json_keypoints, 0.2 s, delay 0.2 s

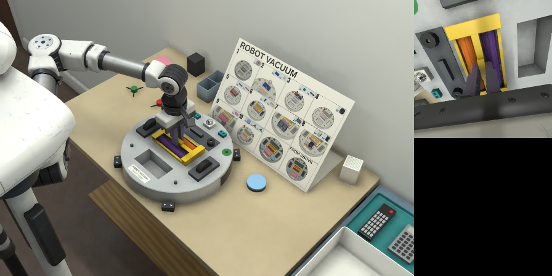R 626 -76 894, 1 -1 -100, -99 14 -1, 11. Base. Camera -98 -742 1906, 55 42 -72, 61 -79 0
{"arm": {"points": [625.4, -74.8, 1013.8, 641.5, -77.7, 894.0, 611.0, -73.4, 893.7]}, "base": [0.0, 0.0, 0.000]}

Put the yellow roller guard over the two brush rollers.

{"arm": {"points": [625.7, -74.5, 1001.7, 636.4, -77.0, 881.8, 616.2, -74.1, 881.6]}, "base": [-0.2, 0.1, 0.000]}
